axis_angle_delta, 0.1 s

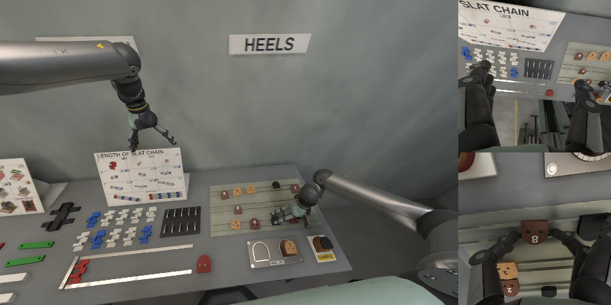R 414 -376 824, 0 1 -100, 7 100 1, 51, tips 0 -35 145, 23 103 129, 0 34 146, -23 102 129. L 640 220 1197, 0 0 -100, 0 -100 0, 126, tips 0 76 145, 23 -74 147, 0 -74 147, -23 -74 147. Base. Camera 137 -13 1593, 71 -10 -69, -14 -99 0

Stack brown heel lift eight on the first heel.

right position: 0.0 0.0 0.0; gripper: 4.2; thumb: 0.0 0.5 0.0; index: 0.0 -0.1 0.1; middle: 0.0 -0.5 0.0; ring: 0.0 0.0 0.0
left position: 0.0 0.0 0.0; rotation: -0.69 -0.72 -0.05 0.1
base: 0.0 0.0 0.0
